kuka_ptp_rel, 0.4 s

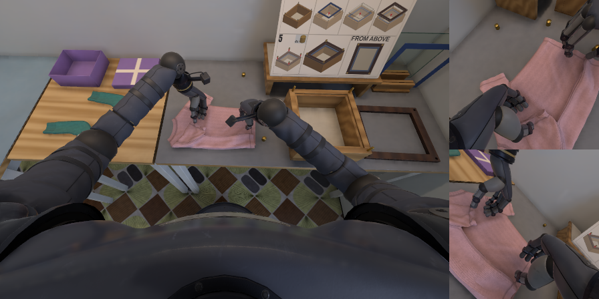R joints 22 26 -46 115 13 -80 38, 476 -80 837, 0 0 -100, 97 25 0, 26, tips 15 26 124, 21 67 126, 4 68 125, -13 68 122, -28 70 109. L joints 43 20 -46 76 53 -90 14, 513 103 813, -57 5 -82, -72 44 53, 30, tips 15 -24 124, 21 -69 125, 4 -69 125, -12 -70 121, -28 -72 109. Torso joints 721. Base. Head 0 66. Camera 109 0 1409, 41 0 -91, 0 -100 0

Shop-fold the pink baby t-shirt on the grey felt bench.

R: PTP_REL {A1 -0.03, A2 -0.04, A3 -0.07, A4 0.18, A5 -0.15, A6 -0.16, A7 0.08}
L: PTP_REL {A1 2.33, A2 -0.35, A3 0.57, A4 -0.85, A5 -1.06, A6 2.35, A7 -2.76}
L: GRIP(30.2)
